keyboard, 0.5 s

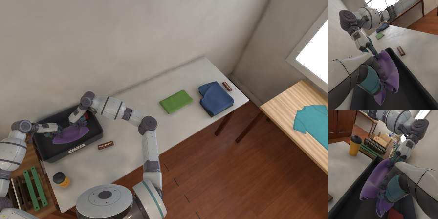R -509 1381 725, -4 100 -3, -83 -5 -55, 2, tips 27 42 154, 31 66 156, 5 65 154. L -644 1380 634, 4 100 2, -83 5 -55, 4, tips 14 -43 152, 29 -66 153, 6 -71 156. Base. Camera 1546, 7 84 54, 100 -8 0

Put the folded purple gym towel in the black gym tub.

R> a7 f55 s1 x2 L> a7 f55 s1 x4
